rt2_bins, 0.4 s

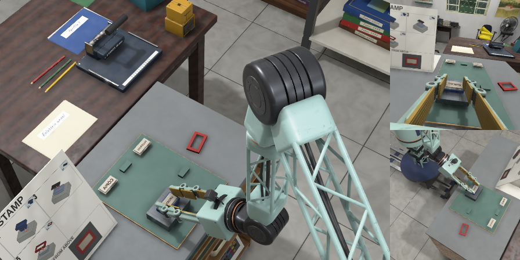R 782 -277 87, 86 1 -51, 0 -100 -2, 53. Camera 253 371 1538, 34 -49 -80, -83 -57 0

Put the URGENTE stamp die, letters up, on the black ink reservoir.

0 129 128 127 126 133 128 185
